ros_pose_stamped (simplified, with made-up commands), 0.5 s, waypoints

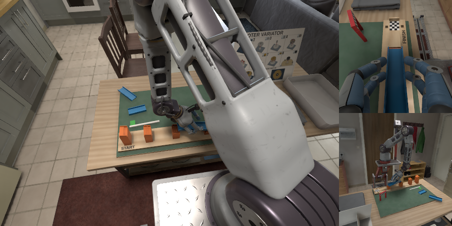R 519 0 112, 0 -63 -77, -100 0 0, 34, tips 18 -25 147, 18 25 147, -18 27 147, -18 -27 147. Base. Head -8 55. Camera 170 180 736, 57 -8 -82, -14 -99 0
pose: {position: {x: 0.5192, y: 0.0000, z: 0.1117}, orientation: {x: 0.667, y: -0.665, z: 0.239, w: 0.238}}
gripper: {position: 0.0340}
thumb: {thumb_x: 0.0181, thumb_y: -0.0247, thumb_z: 0.1469}
index: {index_x: 0.0184, index_y: 0.0253, index_z: 0.1467}
middle: {middle_x: -0.0184, middle_y: 0.0270, middle_z: 0.1468}
ring: {ring_x: -0.0184, ring_y: -0.0273, ring_z: 0.1469}
base: {forward: 0.0000, left: 0.0000, turn_left: 0.000}
head: {pan: -0.141, tilt: 0.961}

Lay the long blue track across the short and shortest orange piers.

pose: {position: {x: 0.5204, y: 0.0010, z: 0.1071}, orientation: {x: 0.664, y: -0.663, z: 0.247, w: 0.242}}
gripper: {position: 0.0342}
thumb: {thumb_x: 0.0181, thumb_y: -0.0249, thumb_z: 0.1470}
index: {index_x: 0.0184, index_y: 0.0255, index_z: 0.1469}
middle: {middle_x: -0.0184, middle_y: 0.0115, middle_z: 0.1428}
ring: {ring_x: -0.0184, ring_y: -0.0112, ring_z: 0.1430}
